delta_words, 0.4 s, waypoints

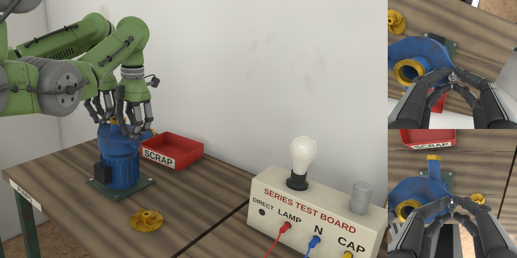R -147 378 866, 0 100 0, 78 0 -63, 2, tips 19 -9 146, 18 8 147, -18 8 147, -18 -9 147. L -255 381 963, 0 100 0, -91 0 42, 2, tips 19 9 146, 18 -8 146, -18 -9 147, -18 8 147. Base. Camera 576, 1 39 92, 100 -4 0

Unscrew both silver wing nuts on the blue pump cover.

R up 14 cw 42 open 5t500498500i500504499m500503499r500498499 L up 17 cw 4 open 3t500500499i500497500m500498499r500501499 B500500500
